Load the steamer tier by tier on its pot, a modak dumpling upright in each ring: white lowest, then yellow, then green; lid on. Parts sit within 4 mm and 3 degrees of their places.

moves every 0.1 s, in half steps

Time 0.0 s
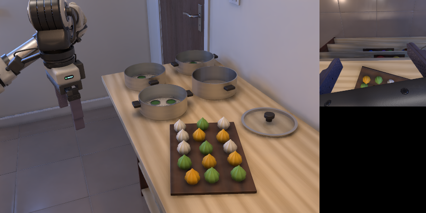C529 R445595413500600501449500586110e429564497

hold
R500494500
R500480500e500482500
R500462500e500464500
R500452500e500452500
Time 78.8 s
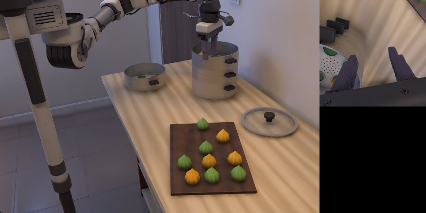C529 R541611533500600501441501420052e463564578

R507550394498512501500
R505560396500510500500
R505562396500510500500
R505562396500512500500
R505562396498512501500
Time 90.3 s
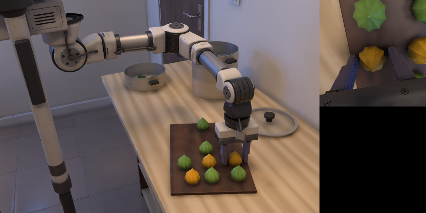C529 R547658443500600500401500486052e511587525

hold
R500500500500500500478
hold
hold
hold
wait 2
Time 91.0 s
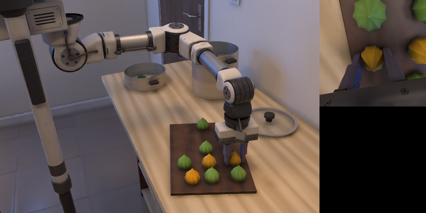C529 R547658443500600500401500486034e511587525

hold
hold
hold
R501474502
R500448508
R501430531500504500500
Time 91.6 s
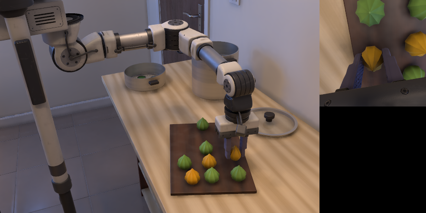C529 R547651444500600500401500486032e511585526

R501428560500506500500
R504434591500506500500
R506444605500506500500
R505452611501508502500
R503452612501508502500
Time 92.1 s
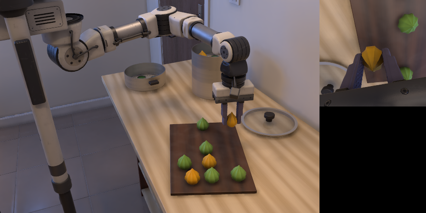C529 R548638465500600500400500492032e503576543

R503452612500508500500
R504452613500506500500
R506452613500506500500e448488563
R506452613501506502500
R505452611500508500500
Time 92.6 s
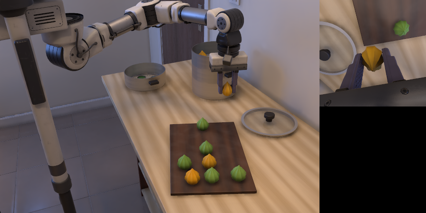C529 R549625493500600500400500498032e489572561

R503452612500508500500
R503452612502508499500
R503452612502506499500
R506452613502506499500
R504452613500506500500
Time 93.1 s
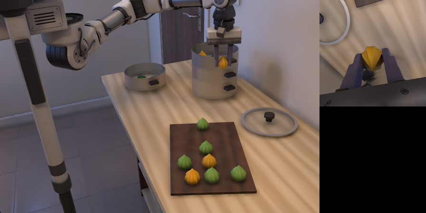C529 R551612524501600500400501505032e476568571

R504460615501508502500
R505470617500508500500
R506484619502508499500
R504494622502506499500
R504498622502506499500
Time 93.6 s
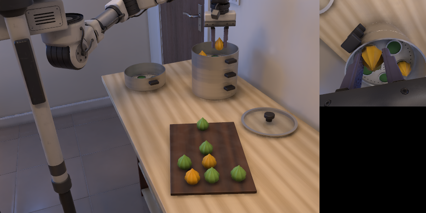C529 R552607551500600500401500511032e467566576

R505500624500506500500
R504502622500508500500
R503504618502508499500
R503514595
R503522566502504499500
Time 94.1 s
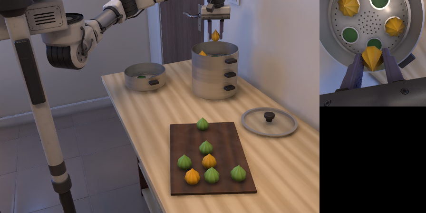C529 R553608581500600499401500517032e464568578

R503518532
R501506512
hold
hold
hold
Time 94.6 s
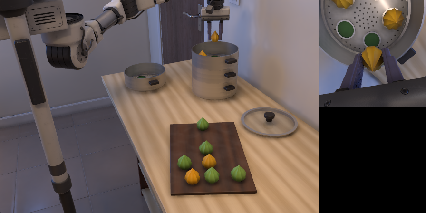C529 R553610584500600500402500518032e464569578

R502528499
R504558499
R502576499
R502572499
R500556500
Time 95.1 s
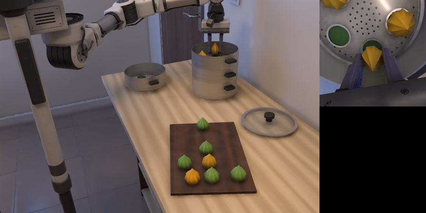C529 R553624584500600500402500518032e464575580

R500538500
R500522500
R500510500500500500520
R500502500
hold
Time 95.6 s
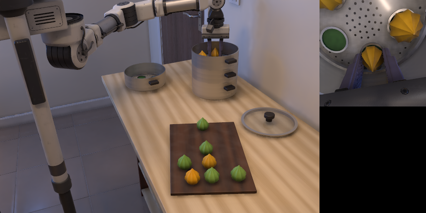C529 R553628584500600500402500518040e463578580

R500502500
hold
R500500500
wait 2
R500476500
R500448500
